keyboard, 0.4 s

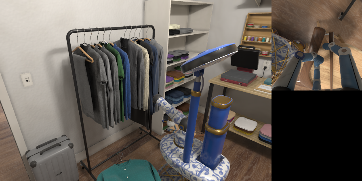R 370 1166 1508, -1 100 0, 75 0 66, 33, tips 0 10 120, 28 11 146, -28 17 146. Camera 1633, 0 41 91, 100 1 0

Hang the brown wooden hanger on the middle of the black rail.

> a4 w2 index 2 6 1 middle 5 -3 0
